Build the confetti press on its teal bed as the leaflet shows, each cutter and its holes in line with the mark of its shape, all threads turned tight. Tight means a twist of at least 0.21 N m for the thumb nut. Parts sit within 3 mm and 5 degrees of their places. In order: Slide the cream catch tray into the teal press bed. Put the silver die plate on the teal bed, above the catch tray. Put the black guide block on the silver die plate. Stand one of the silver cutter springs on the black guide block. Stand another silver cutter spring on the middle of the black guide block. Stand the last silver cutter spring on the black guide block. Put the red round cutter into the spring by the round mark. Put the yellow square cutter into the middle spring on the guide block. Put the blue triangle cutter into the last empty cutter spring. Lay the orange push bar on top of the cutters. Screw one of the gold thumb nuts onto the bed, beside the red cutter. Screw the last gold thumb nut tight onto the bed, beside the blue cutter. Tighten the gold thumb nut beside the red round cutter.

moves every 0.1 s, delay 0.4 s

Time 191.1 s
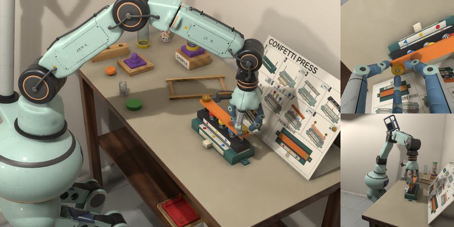C536 R553748570500600499530501595038t500473647i523513647m477514647e473659588

R500500500500445500500
R500500500500448500500
R500500500500467500500
R500500500500488500500
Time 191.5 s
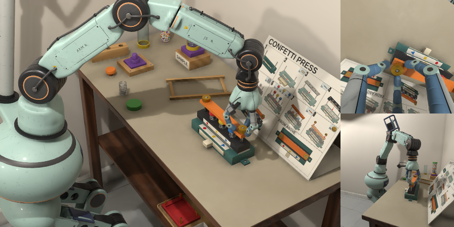C536 R553748570500600499449501586038t500473647i523513647m477514647e473659588

hold
hold
Rt500505500i495497500m505497500
R500500500500501500500
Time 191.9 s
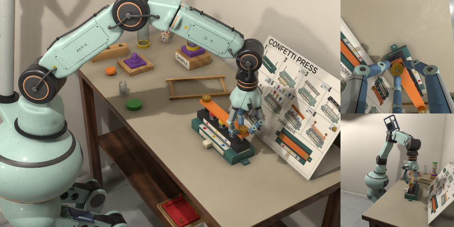C536 R553748570500600499410501543038t500473647i523513647m477514647e472659588

R500500500500502500500t500505500i495497500m505497500
R500500500500503500500t500505500i495497500m505497500
R500500500500509500500t500505500i495497500m505497500
R500500500500517500500t500503500i499500500m501499500
R500500500500534500500t500504497i493497496m507495496
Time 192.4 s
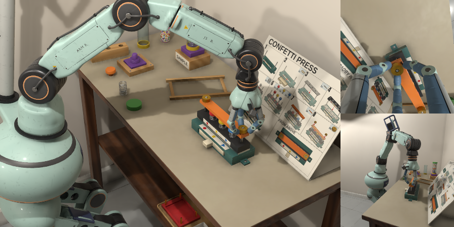C536 R553748570500600499409501542029t500478647i519511647m481511647e472659588

R500500500500550500500t500509496i487494493m512492493
R500500500500556500500t500512494i483491490m516489490
R500500500500558500500i483492491
R500499500500559500500
